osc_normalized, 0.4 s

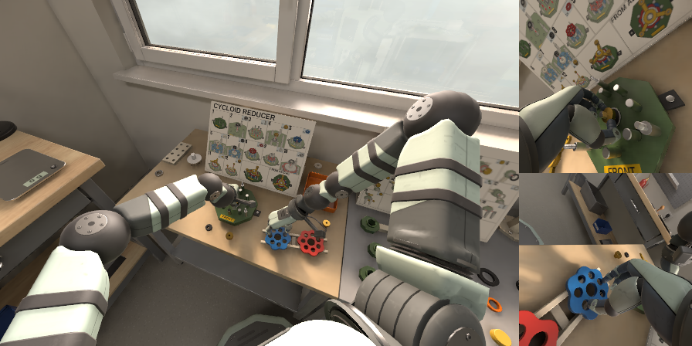R 368 -207 37, 0 1 -100, 34 94 1, 23, tips 13 15 105, 12 64 105, 5 36 63, -9 34 56. L 544 -121 29, -2 -2 -100, -92 38 1, 11, tips 14 -23 91, 15 -54 92, 5 -38 52, -8 -36 46. Base. Head -24 47. Camera 128 -34 648, 62 -27 -74, -41 -91 0

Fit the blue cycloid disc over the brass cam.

[0.000, 0.000, 0.000, 0.000, 0.000, 0.000, 0.43, 0.000, 0.000, 0.000, 0.000, 0.000, 0.000, 0.000, 0.000, 0.000, 0.000, 0.000, 0.000, -0.001, -0.001, -0.048, 0.000, 0.000, 0.000, 1.00, 0.000, 0.000, 0.000, 0.000, 0.000, 0.000, 0.000, 0.000, 0.000, 0.000, 0.000, 0.000, 0.000, 0.000, 0.000, 0.000, 0.000]
